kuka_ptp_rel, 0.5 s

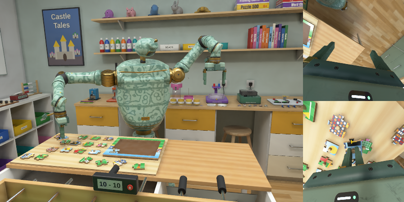R joints 85 103 -97 114 -119 80 56, 321 -527 71, 1 -1 -100, -92 -40 0, 11. L joints 25 138 -9 117 163 -91 39, 353 415 359, 0 0 -100, 0 100 0, 110. Torso joints 245. Base. Camera 1690 -174 555, -97 14 -21, 15 99 -2

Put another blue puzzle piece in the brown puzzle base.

R: PTP_REL {A1 -2.69, A2 -13.68, A3 5.44, A4 5.94, A5 -6.77, A6 6.17, A7 -20.29}
R: GRIP(0.4)
L: PTP_REL {A1 0.06, A2 0.00, A3 -0.04, A4 0.01, A5 0.01, A6 -0.02, A7 -0.01}
